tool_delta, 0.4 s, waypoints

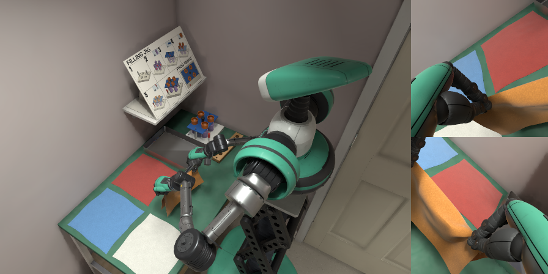R -37 1104 908, -5 100 -4, -93 -3 37, 0, tips 15 47 124, 23 47 125, 7 57 127, -10 43 56, -22 42 51. L -160 1106 777, -4 100 6, 89 6 -46, 0, tips 14 -47 124, 23 -45 124, 7 -58 126, -10 -43 56, -22 -42 51. Base. Camera 1273, 1 70 71, 100 -1 0

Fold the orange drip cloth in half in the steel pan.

R516519494497501515500t503529486i496486493m498482491r500500500l501499501 L491457494505501514501t505471485i495512494m498516491r500500500l500500500 B500500500
